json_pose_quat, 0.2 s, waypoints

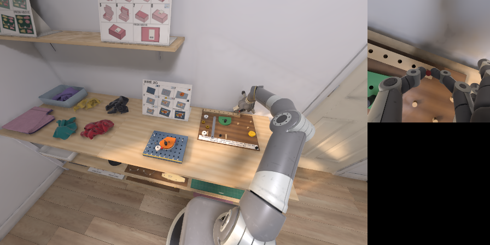R 892 -122 75, 43 5 -90, 28 -96 8, 7, tips 0 -17 175, 30 109 168, 0 13 178, -30 110 168. Base. Camera 19 173 758, 67 15 -72, 21 -98 0
{"arm": {"position": [0.892, -0.122, 0.075], "rotation": [0.008, 0.964, 0.149, 0.221], "gripper": 0.007, "thumb": [0.000, -0.017, 0.175], "index": [0.030, 0.109, 0.168], "middle": [0.000, 0.013, 0.178], "ring": [-0.030, 0.110, 0.168]}, "base": [0.000, 0.000, 0.000]}

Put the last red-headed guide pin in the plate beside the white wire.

{"arm": {"position": [0.876, -0.111, 0.103], "rotation": [-0.003, 0.955, 0.196, 0.221], "gripper": 0.000, "thumb": [0.000, -0.010, 0.172], "index": [0.030, 0.101, 0.173], "middle": [0.000, -0.001, 0.172], "ring": [-0.030, 0.103, 0.173]}}
